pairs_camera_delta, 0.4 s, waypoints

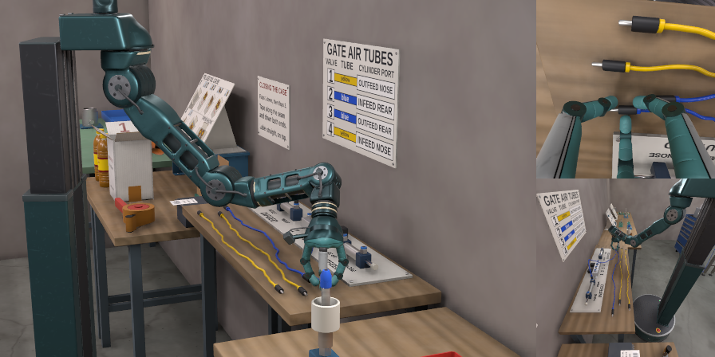R 131 243 1924, 1 97 22, 10 -22 97, 27, tips 0 -22 152, 19 11 153, -19 11 152. Base. Camera 697, -1 -97 -23

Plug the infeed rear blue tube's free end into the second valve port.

position x=-1 y=+0 z=+4 rotation rx=+0.1 ry=+0.0 rz=+0.1 grip=-1 thumb thumb_x=+0 thumb_y=+1 thumb_z=+0 index index_x=-1 index_y=-1 index_z=+0 middle middle_x=+1 middle_y=+0 middle_z=+0
